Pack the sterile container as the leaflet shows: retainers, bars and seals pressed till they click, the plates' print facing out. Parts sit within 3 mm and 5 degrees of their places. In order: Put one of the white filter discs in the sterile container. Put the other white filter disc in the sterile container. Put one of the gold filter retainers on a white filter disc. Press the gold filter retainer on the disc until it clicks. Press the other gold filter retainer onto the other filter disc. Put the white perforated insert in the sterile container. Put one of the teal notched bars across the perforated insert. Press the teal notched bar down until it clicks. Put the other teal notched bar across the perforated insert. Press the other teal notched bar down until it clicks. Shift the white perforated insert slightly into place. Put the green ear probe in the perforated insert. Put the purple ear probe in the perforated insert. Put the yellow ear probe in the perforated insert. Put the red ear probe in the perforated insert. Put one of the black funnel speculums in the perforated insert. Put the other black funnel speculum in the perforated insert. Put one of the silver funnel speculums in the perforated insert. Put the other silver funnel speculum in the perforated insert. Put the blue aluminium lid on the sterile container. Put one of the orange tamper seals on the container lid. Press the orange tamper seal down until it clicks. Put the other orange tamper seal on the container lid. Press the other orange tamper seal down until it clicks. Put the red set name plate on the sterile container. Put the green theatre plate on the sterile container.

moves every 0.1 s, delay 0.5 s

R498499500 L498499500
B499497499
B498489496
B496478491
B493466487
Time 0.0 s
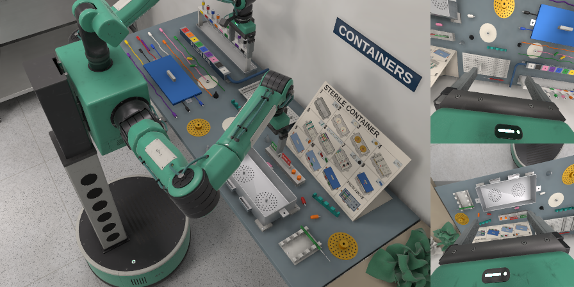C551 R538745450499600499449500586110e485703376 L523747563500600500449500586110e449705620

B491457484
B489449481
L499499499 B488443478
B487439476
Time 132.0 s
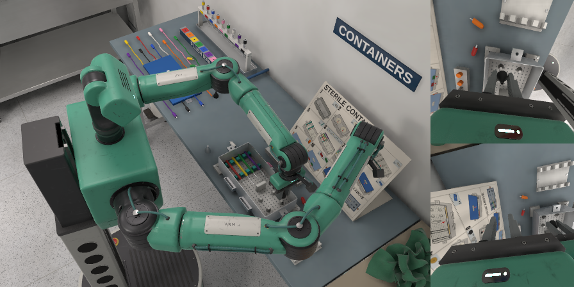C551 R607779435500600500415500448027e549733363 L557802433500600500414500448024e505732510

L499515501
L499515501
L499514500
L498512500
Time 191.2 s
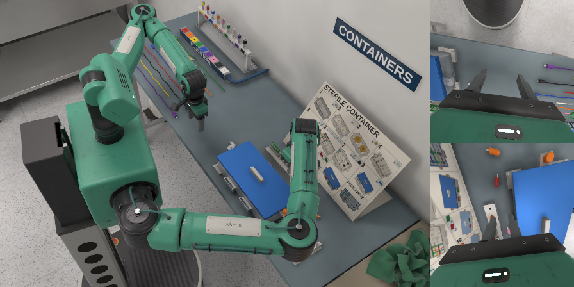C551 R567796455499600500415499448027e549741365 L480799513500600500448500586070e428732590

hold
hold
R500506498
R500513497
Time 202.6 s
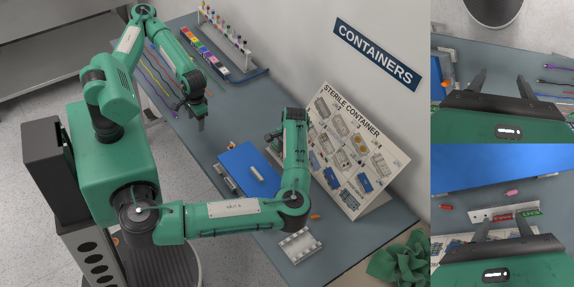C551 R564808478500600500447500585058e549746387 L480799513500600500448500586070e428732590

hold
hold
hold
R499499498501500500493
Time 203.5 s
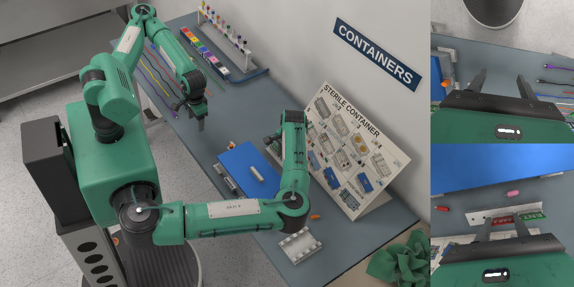C551 R564810479500600500447500585049e549747388 L480799513500600500448500586070e428732590

R499485499e500491501
R499472498e500484502 Le501501500
R498459498e500480502
R496450497e499475499
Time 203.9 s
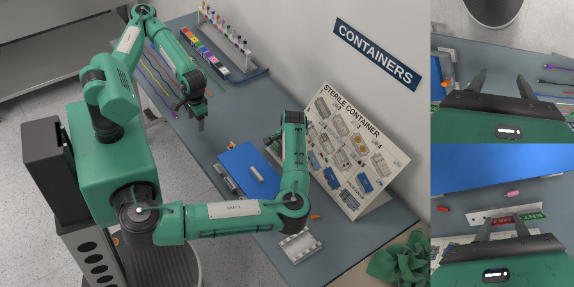C551 R564810478500600500447500585049e549747387 L480799513500600500448500586070e428732590

R491450495
R477464488
R463482482
R455494477
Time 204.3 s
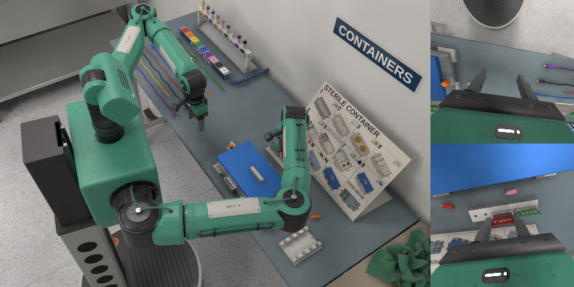C551 R564803478500600500447500585049e549743387 L480799513500600500448500586070e428732590

R452498476e501497481
R451500476e501498482
R451500477500501501500e500498485
R451501477e500500486
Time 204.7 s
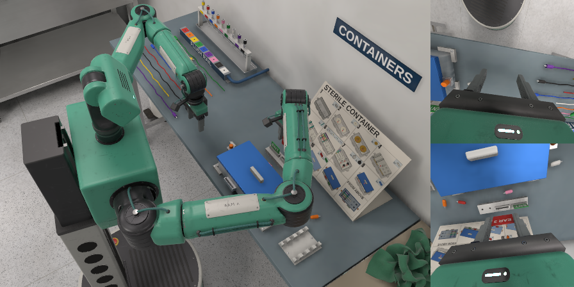C551 R559784476501600501447500585049e549733384 L480799513500600500448500586070e428733590

R451501477e500500489
R451502477e500499492
R453506478
R467523484
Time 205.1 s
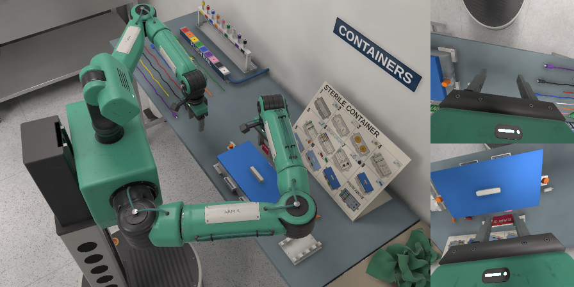C551 R540782467501600501447500585049e549731375 L480798513500600500448500586070e428732590

R482540491
R493544496
R497534498
R498518499
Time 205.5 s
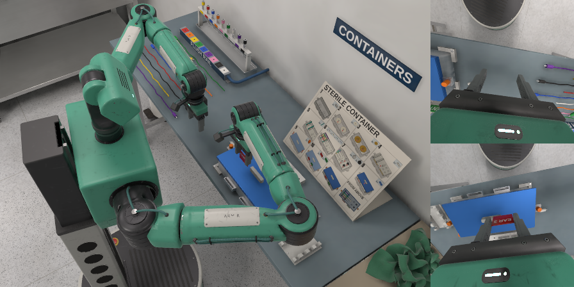C551 R522783459501600501448500585049e549730370 L480799513500600500448500586070e428732590

R498506499
R499500499
hold
hold
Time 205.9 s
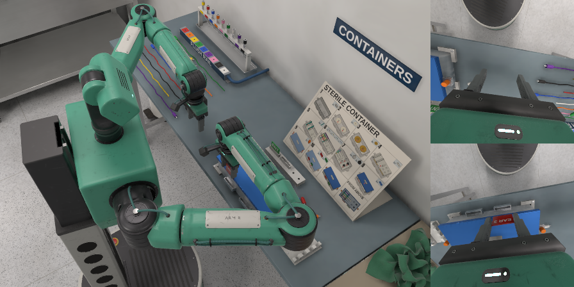C551 R510796453500600500448500585049e550738370 L480799513500600500448500586070e428732590

hold
R500503499
R500507499
R500510499500501500500
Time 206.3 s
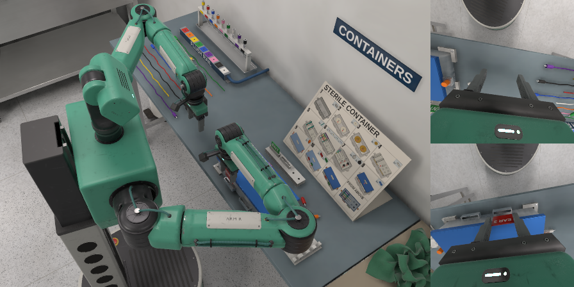C551 R510801453500600500448500585049e550741370 L480799513500600500448500586070e428732590

R500510499
R499508499
R499505499
R499504499
R500504499e500500500
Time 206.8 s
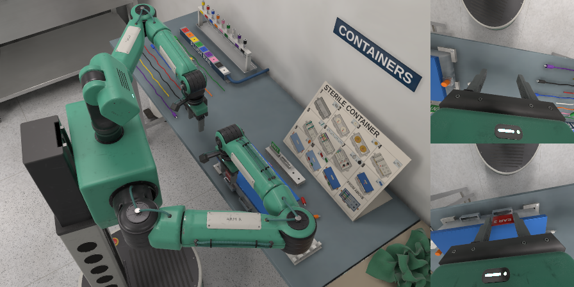C551 R510803453500600500448500585049e550742370 L480799513500600500448500586070e428732590

R500505499
R500507499
R500508499
R500507499
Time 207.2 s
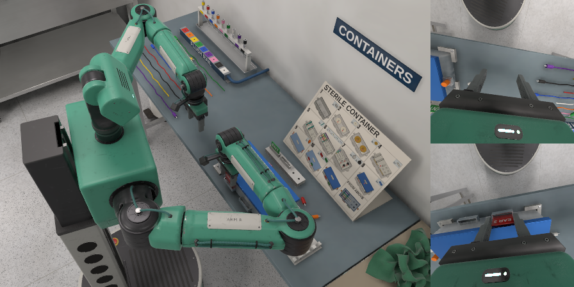C551 R510807453500600500448500586049e550744370 L480799513500600500448500586070e428732590

hold
hold
hold
R499500499500500500510
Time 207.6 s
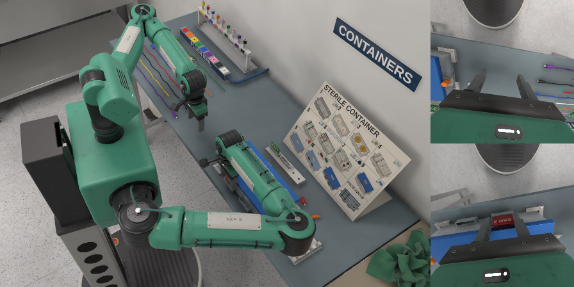C551 R510810453500600500448500586049e550745370 L480799513500600500448500586070e428732590

R499500499500500500509
hold
R500499499
R500497499
R499493499
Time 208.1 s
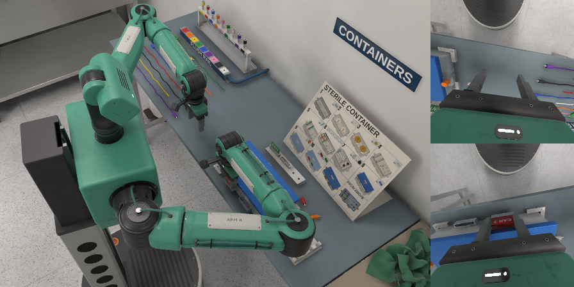C551 R510811453500600500448500586049e550746370 L480799513500600500448500586070e428732590

R499490499
R499487499
R501479501
R505467504
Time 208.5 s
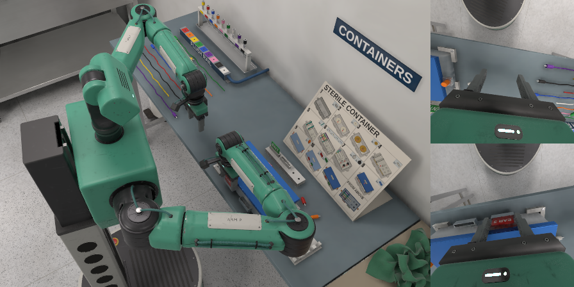C551 R510811453500600500448500586058e550746371 L480799513500600500448500586070e428732590

R513465511
R524473521
R532485528e500491515
R536493531e499494521
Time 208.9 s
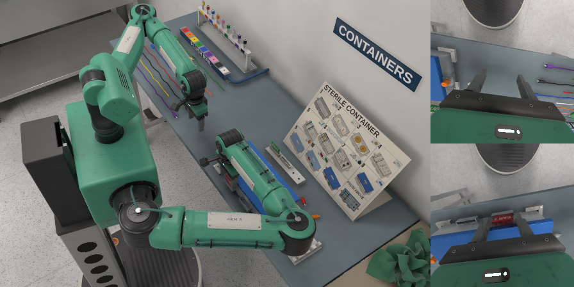C551 R510808453500600500448500586058e550744370 L480799513500600500448500586070e428732590

R536498532
R536500532
R536500532
R537501532
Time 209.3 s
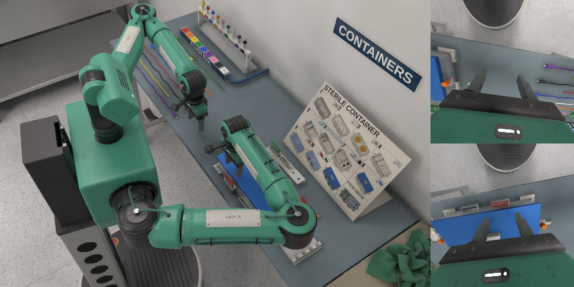C551 R516795458500600500448500586058e550738373 L480799513500600500448500586070e428732590

R537503531
R536505531e495504530
R531508527e494503530
R523513520
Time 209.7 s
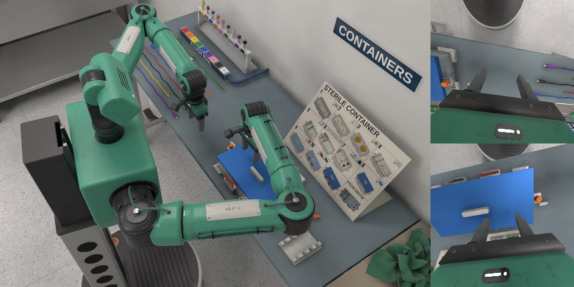C551 R532794473499600500448500585058e549737382 L480799513500600500448500586070e428732590

R514513511
hold
R500501499
hold
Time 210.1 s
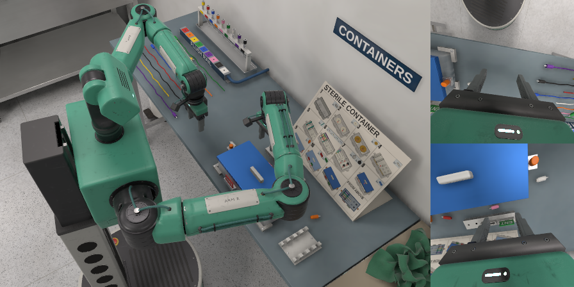C551 R548795487499600500448500586058e548738394 L480799513500600500448500586070e428731590

hold
R501506498500499500500
R502513498
R501517498
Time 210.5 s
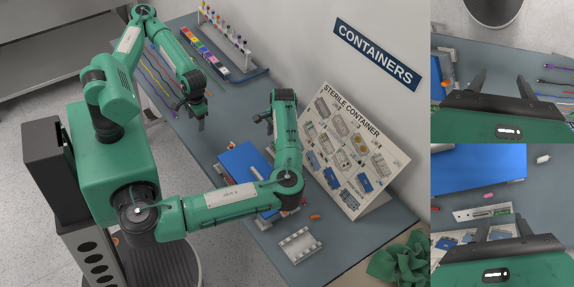C551 R555799493500600500448500586058e546740400 L480799513500600500448500586070e428732590

R500517498
R499516499
R499513499
R499509499
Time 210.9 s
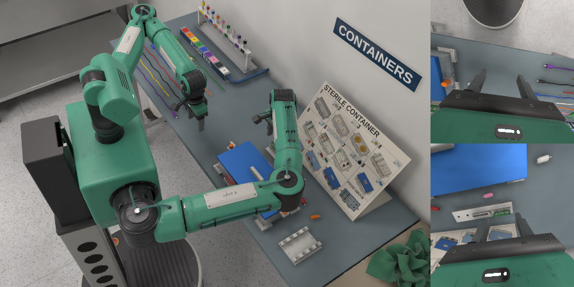C551 R555800493500600500448500585058e546741400 L480799513500600500448500586070e428732590

R500505498
hold
hold
R499499499500500499485
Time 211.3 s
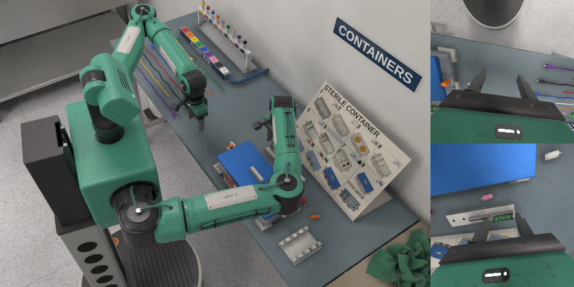C551 R556808493500600500447500585058e546745400 L480799513500600500448500586070e428732590

hold
hold
hold
hold
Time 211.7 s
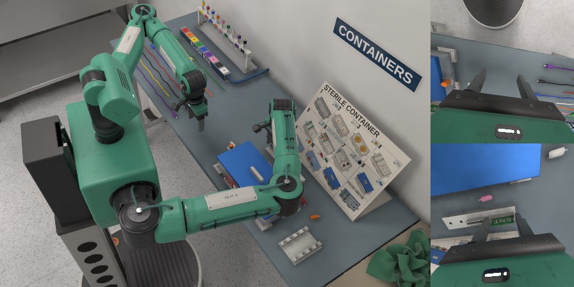C551 R556811492500600500447500585058e546747400 L480799513500600500448500586070e428732590

R499499499500500500493
hold
R499496499
R500492499
R500489498
R499486498
R499473498e500486500
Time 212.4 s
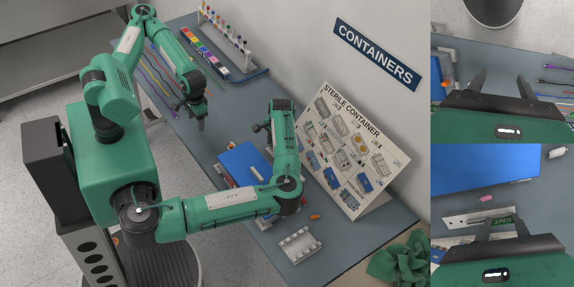C551 R556811493501600500447500585049e546747401 L480799513500600500448500586070e428732590

R499459498e500478500
R497450496e499474498
R495452491500500501500e500477494
R489464478e503483481
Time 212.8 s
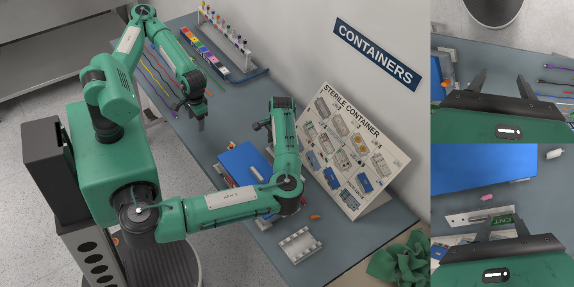C551 R556808493501600500447500585049e546746401 L480799513500600500448500586070e428732590

R482479465
R477493456500500500500
R476497454
R476500453
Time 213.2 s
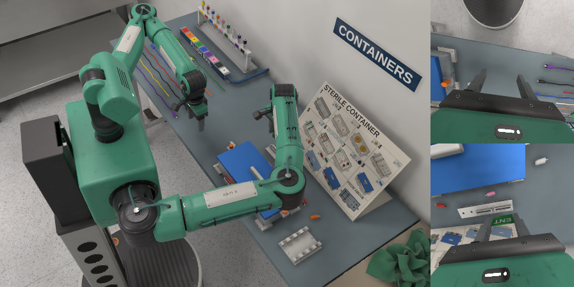C551 R555791492501600500447500585049e547737400 L480799513500600500448500586070e428732590

R475501453e501499459
R475500453
R475500453
R475501453
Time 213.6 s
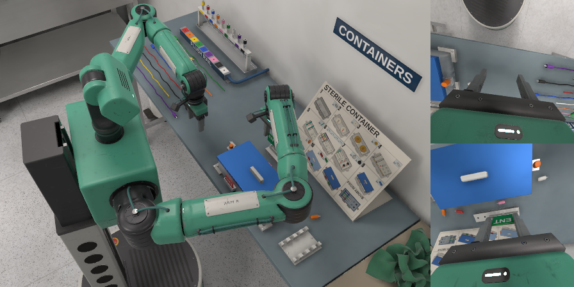C551 R547783477501600500447500585049e548732387 L480799513500600500448500586070e428732590

R475501453
R476502453
R477507456
R484524470e494512472
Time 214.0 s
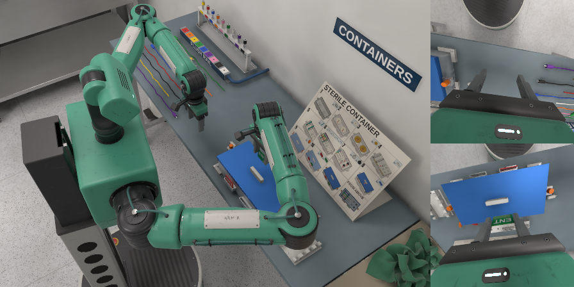C551 R537783458501600500447500585049e549731368 L480799513500600500448500586070e428732590

R491541484e497518487
R497542494
R499533498
R499517499
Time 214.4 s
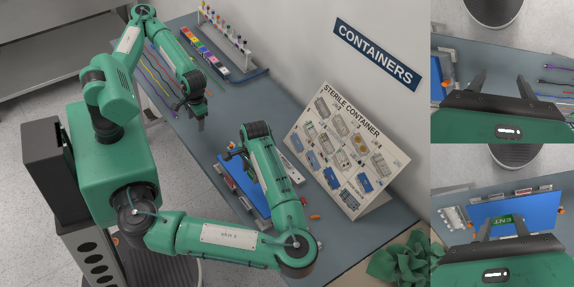C551 R526783438501600500447500585049e546732350 L480799513500600500448500586070e428732590

hold
hold
R499499500
hold
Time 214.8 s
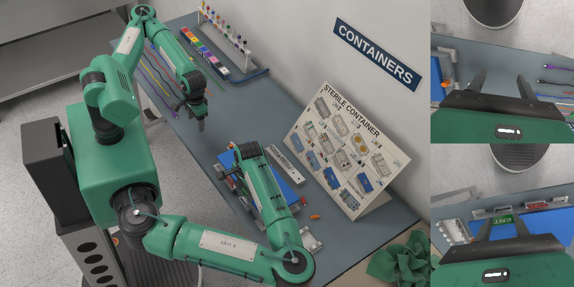C551 R523798432500600500447500585049e544739342 L480799513500600500448500586070e428733590

hold
hold
R499500500
hold
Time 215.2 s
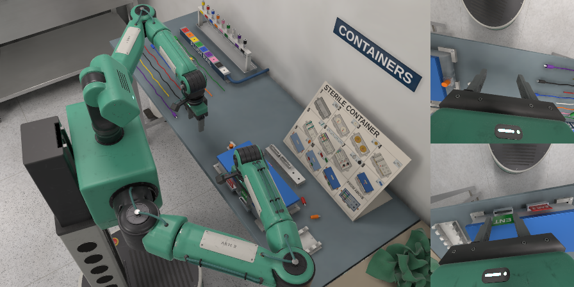C551 R523801432500600500447500585049e544742342 L480799513500600500448500586070e428733590

hold
R500499499
hold
R499501499
R499506500500501499500
R499509500
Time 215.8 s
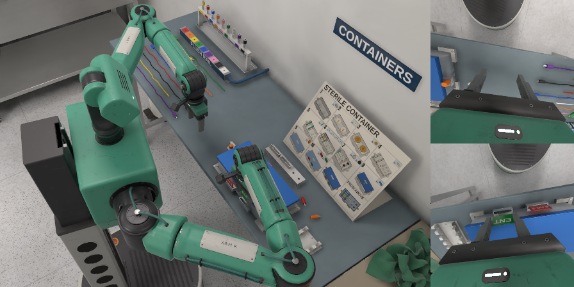C551 R523802432500600500447500585049e544742343 L480799513500600500448500586070e428733590

R499510500500501500500
R499509499
R499507499
R499504499
R499503500
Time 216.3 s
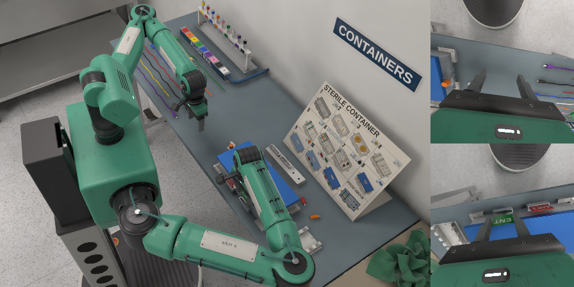C551 R523803432500600500448501585049e545742343 L480799513500600500448500586070e428733590

R499505500
R499507499
R500507499
R500507499
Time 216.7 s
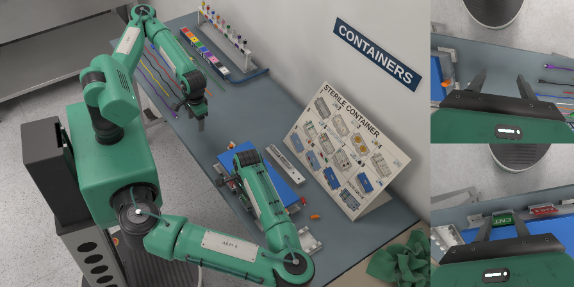C551 R523807432500600500449500586049e545745343 L480799513500600500448500586070e428733590

R499505500
R499503500
hold
hold
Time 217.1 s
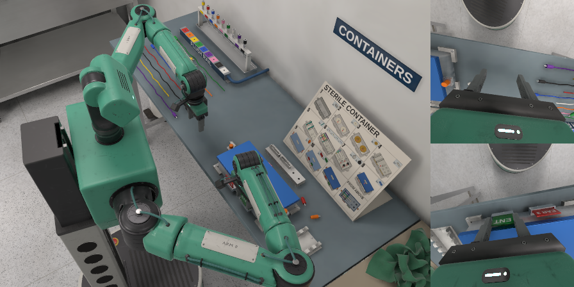C551 R523810432500600500449500586049e545746343 L480799513500600500448500586070e428733590

hold
hold
hold
R500501499500500500510
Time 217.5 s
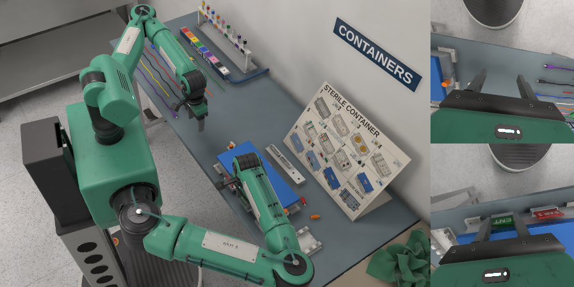C551 R523811432500600500449500586049e545747343 L480799513500600500448500586070e428733590

R500501499500500500509
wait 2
R498496500
R499493500
R499490499
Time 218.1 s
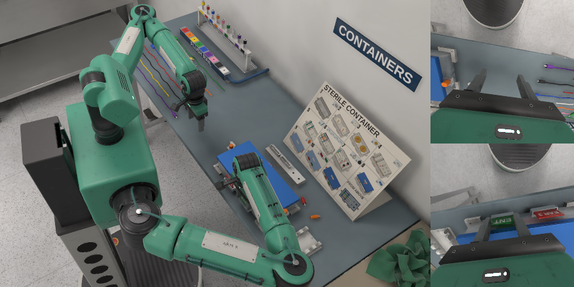C551 R523811432500600500448500586059e545747343 L480799513500600500448500586070e428733590

R499487499
R499479498
R500468498
R502460494e497476493
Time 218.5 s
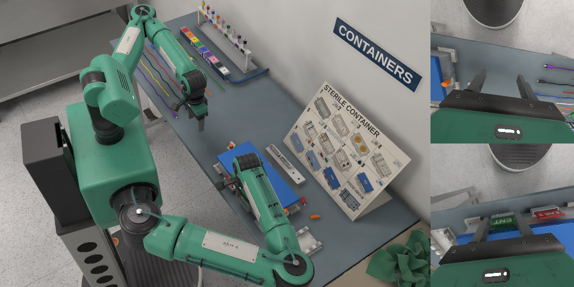C551 R523811432500600500449500586058e545747343 L480799513500600500448500586070e428733590

R504457488
R508460480500500500522
R513466472
R517474466
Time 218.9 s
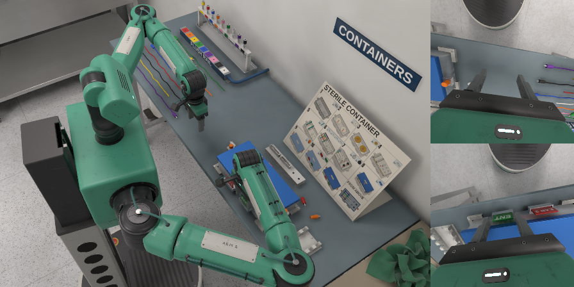C551 R523805432500600500448500586058e545745343 L480799513500600500448500586070e428733590

R518482462
R517489463
R514495469
R509499480
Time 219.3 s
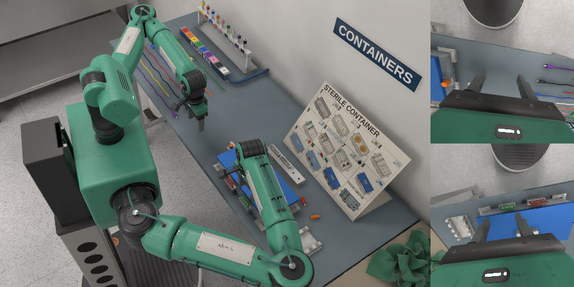C551 R525788427500600500448500586068e542735337 L480799513500600500448500586070e428733590

R504500492
hold
R499499500
hold
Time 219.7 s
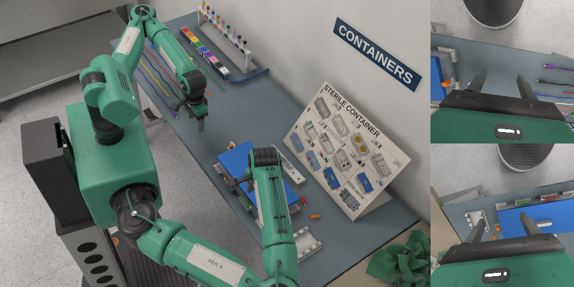C551 R532780412500600500448500586080e533734320 L480799513500600500448500586070e428733590

hold
hold
hold
hold
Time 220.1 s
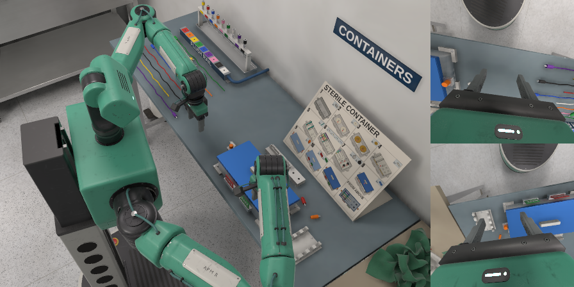C551 R535780407500600500448500586080e530735316 L480799513500600500448500586070e428733590

hold
hold
hold
hold
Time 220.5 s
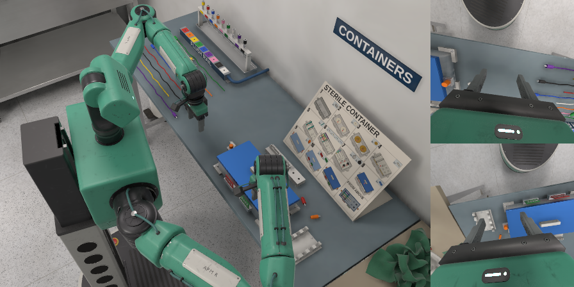C551 R535780407500600500448500586080e530735316 L480799513500600500448500586070e428733590

hold
hold
hold
hold
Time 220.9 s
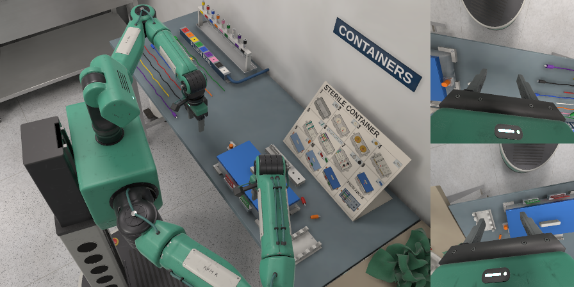C551 R535780407500600500448500586080e530735316 L480799513500600500448500586070e428733590

hold
hold
hold
hold
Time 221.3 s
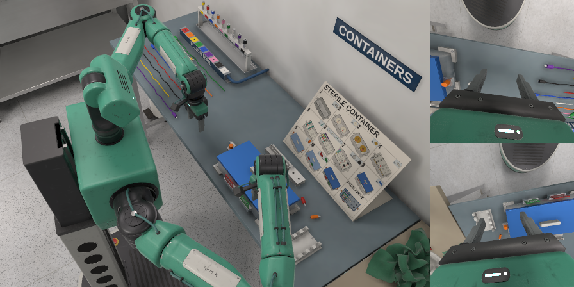C551 R535780407500600500448500586080e530735316 L480799513500600500448500586070e428733590

done
